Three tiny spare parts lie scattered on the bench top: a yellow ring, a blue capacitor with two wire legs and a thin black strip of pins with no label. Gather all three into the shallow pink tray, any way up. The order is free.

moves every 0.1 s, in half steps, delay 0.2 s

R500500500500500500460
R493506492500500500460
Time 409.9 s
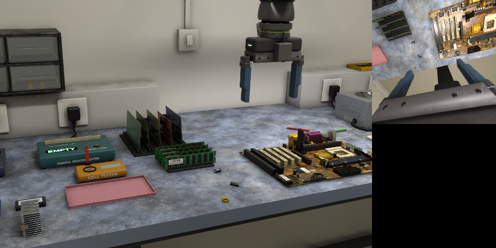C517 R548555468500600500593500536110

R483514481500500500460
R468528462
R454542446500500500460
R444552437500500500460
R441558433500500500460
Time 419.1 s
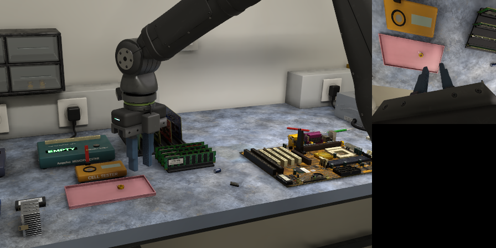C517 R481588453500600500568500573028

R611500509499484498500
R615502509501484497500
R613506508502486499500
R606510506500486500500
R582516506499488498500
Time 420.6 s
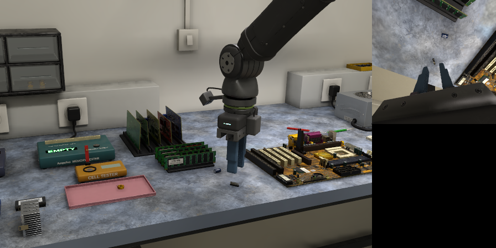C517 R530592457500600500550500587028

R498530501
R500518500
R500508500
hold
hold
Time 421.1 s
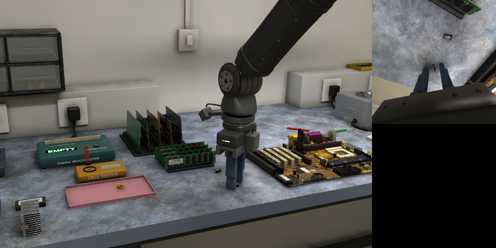C517 R530600457500600500550500587028

R500500500500498500472
hold
hold
hold
hold
hold
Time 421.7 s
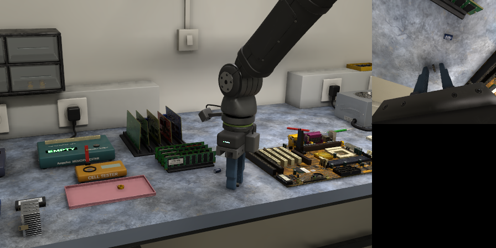C517 R530601457500600500549500587028

R500498500
R500488500
R500476500
R500462500
R500458500
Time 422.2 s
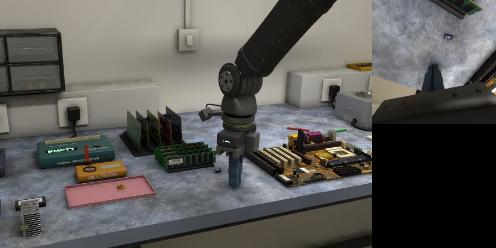C517 R530600457500600500549500587002

R500470500
hold
hold
hold
R489486498500494500500
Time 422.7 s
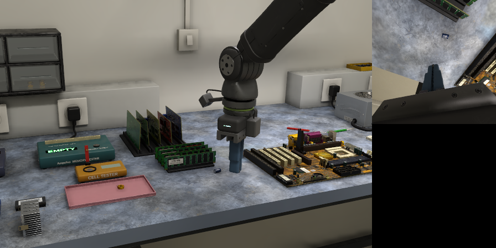C517 R530592457500600500549500587002

R473474496500488500500
R445470493500482500500
R420476494500478500500
R399484490500474500500
R397492491500474500500
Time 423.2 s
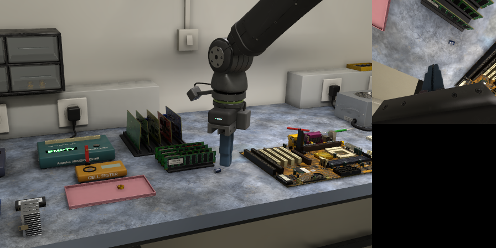C517 R522588456500600500540500592002

R395500489500476500500
R395504489501476502500
R395512489501474502500
R399522490499474503500
R415538491498476501500
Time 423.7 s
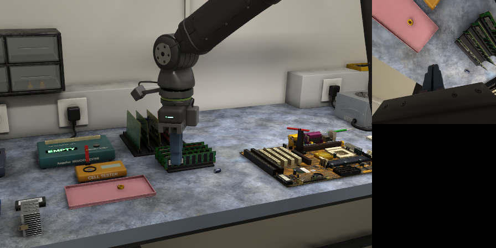C517 R495587453500600500518500598002

R430550494500476500500
R456550496501480502500
R480538496501486502500
R494524500
R498516501500498500526
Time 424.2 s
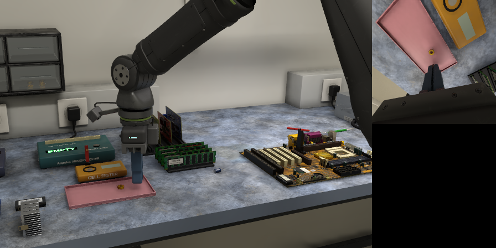C517 R477597451500600500498500600002

hold
R500502500
R500500500
hold
hold
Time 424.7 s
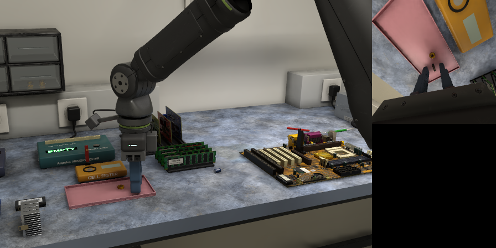C517 R476600451500600500496500600028

R505478502500496500500
R513456506500492500500
R539442521500484500500
R564442533500476500500
R589454544500470500500
R599472549500468500500
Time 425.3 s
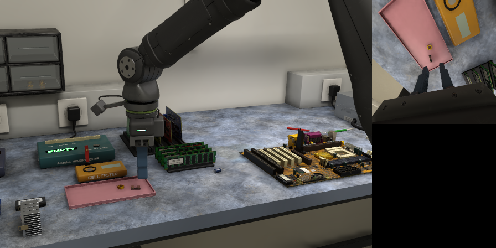C517 R481591454500600500488500599028

R602490552499470498500
R605498553499470498500
R603506554502470499500
R597510549502472499500
R574516538502476499500
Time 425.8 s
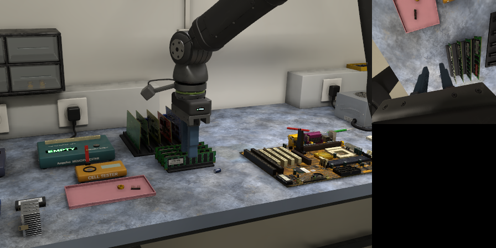C517 R507586467500600499461501592028

R551520525499480498500
R525514512499488498500
R508506504
hold
hold
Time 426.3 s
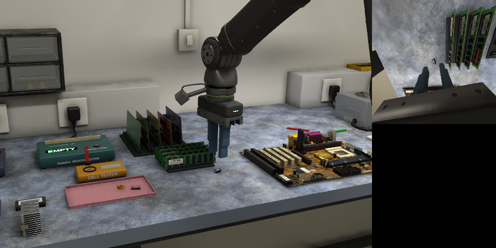C517 R521590474500600499446500584028

R500520500
R500538500
R500548500
R500542500
R500530500
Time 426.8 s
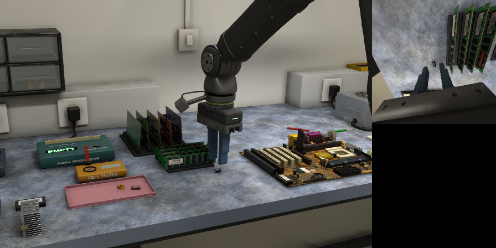C517 R521595474500600499446501584028

R500518500
R500508500
hold
hold
R500500500500500500472
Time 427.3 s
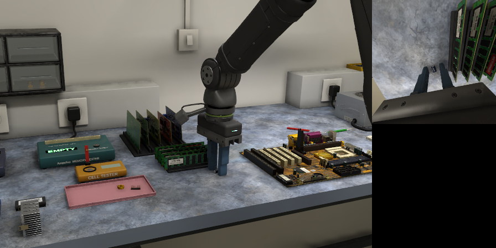C517 R521601474500600500446500584028

hold
hold
hold
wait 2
R500498500
R500488500
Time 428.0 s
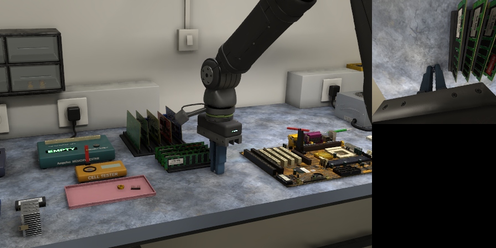C517 R521601474500600500446500584008

R500476500
R500462500
R500456500
R500470500
hold
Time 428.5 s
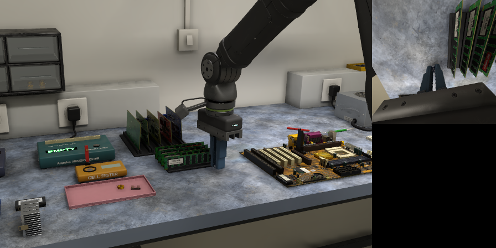C517 R521596474500600500446500584008

hold
hold
R487488494
R470474487
R440470474
R416478463
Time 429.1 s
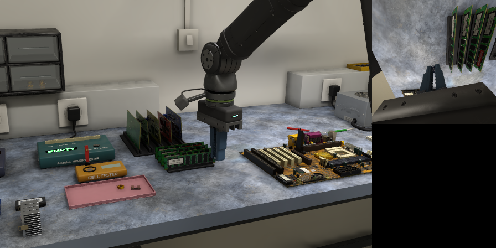C517 R521592474500600500446500584008

R401486458
R397492457
R397496457
R396498455
R398502457
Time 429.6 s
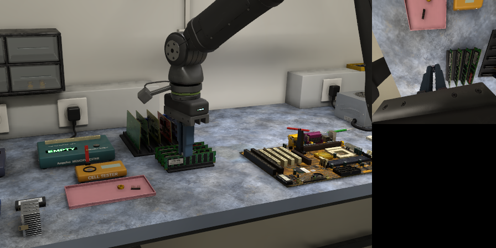C517 R500586465501600500446500584008

R398504457
R400512456
R398520457
R406536460
R421546468
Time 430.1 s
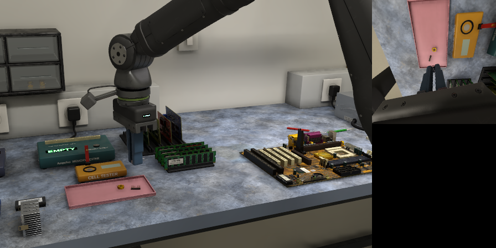C517 R473587453501600500446501584008

R448546478
R473540488501500502500
R490528497
R497520499500500500520
hold
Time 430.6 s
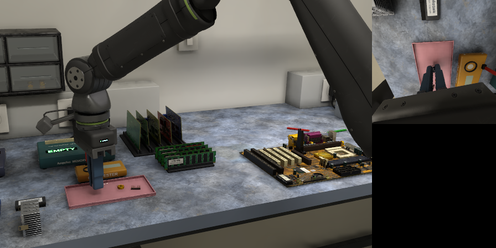C517 R456597445500600500446500584008

hold
R500500500
hold
hold
hold
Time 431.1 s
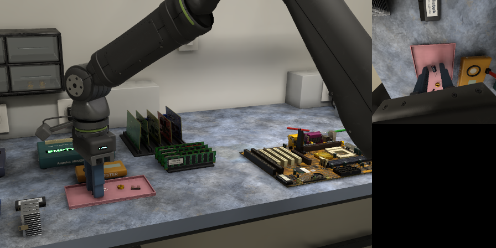C517 R456600445500600500446500584028

hold
R500480500
R500458500
R500430500
R500418500
R500424500
R500446500
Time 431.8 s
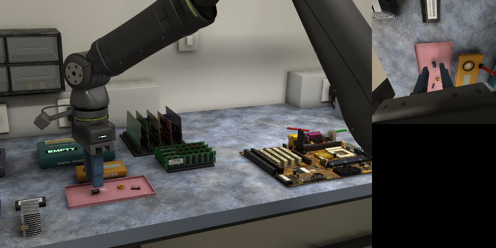C517 R455592445500600500446500584028

R500472500
R500490500
hold
hold
hold
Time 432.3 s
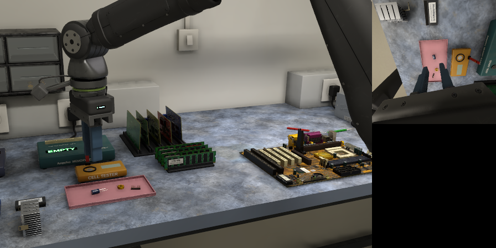C517 R456580445500600500446500584028

hold
hold
hold
hold
hold
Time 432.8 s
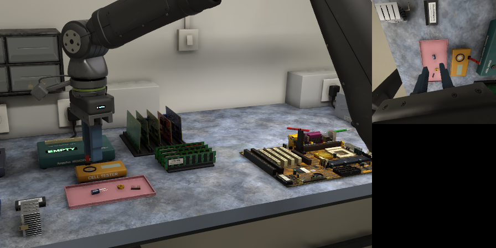C517 R456580445500600500446500584028

hold
hold
hold
hold
hold
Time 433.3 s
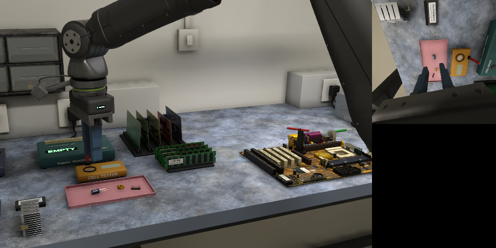C517 R456580445500600500446500584028

done
